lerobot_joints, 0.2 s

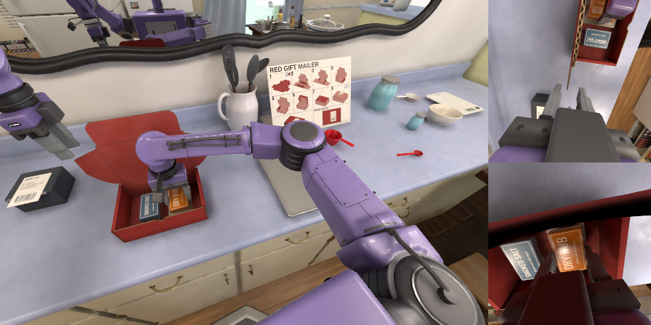R joints 95 12 84 80 -51 -105 108, 511 20 48, 0 0 -100, -13 -99 0, 55. L joints 132 21 44 57 -5 -109 -44, 615 217 242, 1 -7 -100, -99 16 -2, 32. Torso joints 752. Base. Camera 124 -34 554, 63 -29 -72, -42 -91 0
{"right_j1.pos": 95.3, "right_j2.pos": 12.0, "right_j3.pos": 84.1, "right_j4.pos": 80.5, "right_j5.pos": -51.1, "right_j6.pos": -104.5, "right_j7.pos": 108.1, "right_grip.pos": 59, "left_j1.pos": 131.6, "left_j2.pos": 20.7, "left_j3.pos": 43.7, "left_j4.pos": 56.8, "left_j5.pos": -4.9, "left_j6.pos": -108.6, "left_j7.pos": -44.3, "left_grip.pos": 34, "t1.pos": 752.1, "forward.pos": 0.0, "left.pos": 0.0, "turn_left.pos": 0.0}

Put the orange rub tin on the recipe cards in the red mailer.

{"right_j1.pos": 94.3, "right_j2.pos": 12.1, "right_j3.pos": 84.0, "right_j4.pos": 80.4, "right_j5.pos": -52.2, "right_j6.pos": -104.0, "right_j7.pos": 107.8, "right_grip.pos": 71, "left_j1.pos": 131.5, "left_j2.pos": 20.8, "left_j3.pos": 43.7, "left_j4.pos": 56.9, "left_j5.pos": -5.0, "left_j6.pos": -108.4, "left_j7.pos": -44.4, "left_grip.pos": 34, "t1.pos": 753.0, "forward.pos": 0.0, "left.pos": 0.0, "turn_left.pos": 0.0}
